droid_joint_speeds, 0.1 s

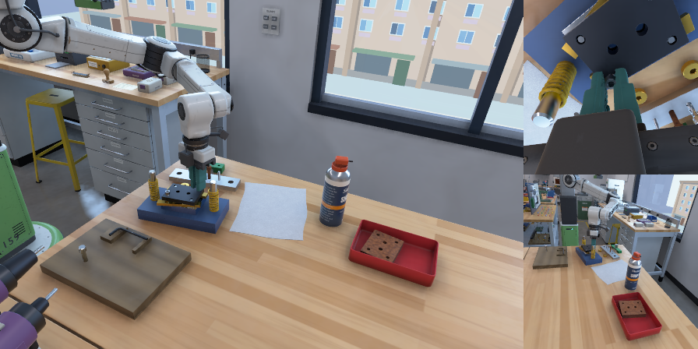R joints -59 74 99 91 -74 -82 71, 797 75 94, 0 0 -100, -96 27 0, 12. Torso joints 594. Base. Camera 1281 -687 667, -31 80 -51, 92 38 4

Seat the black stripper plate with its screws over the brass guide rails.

[0.00, 0.00, 0.00, 0.00, 0.00, 0.00, 0.00, 0.73, 0.000, 0.000, 0.000, 0.00]
